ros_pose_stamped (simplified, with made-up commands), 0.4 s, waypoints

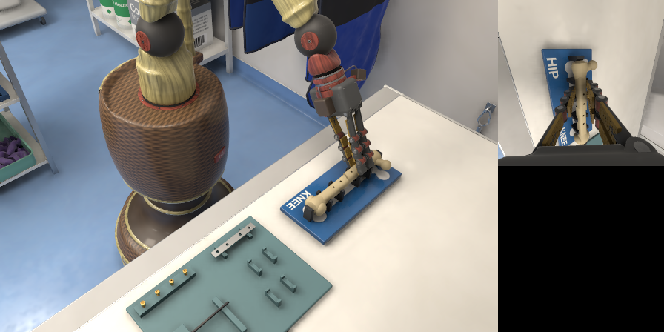R 639 -129 61, 52 -17 -84, 79 -26 55, 24. Base. Camera 757 -825 730, -34 61 -72, 88 48 0
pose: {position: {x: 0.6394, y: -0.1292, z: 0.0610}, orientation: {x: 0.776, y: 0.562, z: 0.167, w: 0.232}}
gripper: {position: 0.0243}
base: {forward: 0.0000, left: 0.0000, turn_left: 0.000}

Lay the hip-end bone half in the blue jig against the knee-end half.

pose: {position: {x: 0.6394, y: -0.1293, z: 0.0563}, orientation: {x: 0.776, y: 0.562, z: 0.168, w: 0.232}}
gripper: {position: 0.0355}
base: {forward: -0.0002, left: 0.0000, turn_left: 0.000}
